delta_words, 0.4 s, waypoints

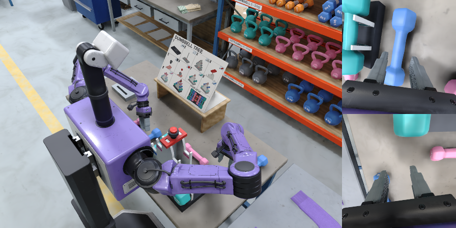R 247 1029 737, 0 100 0, -75 0 66, 44. L -155 1099 1023, 7 82 -56, -55 50 66, 44. Base. Camera 1181, -1 70 72, 100 1 0

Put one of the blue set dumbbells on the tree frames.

R right 0 L right 7 down 53 near 36 tipaway 0
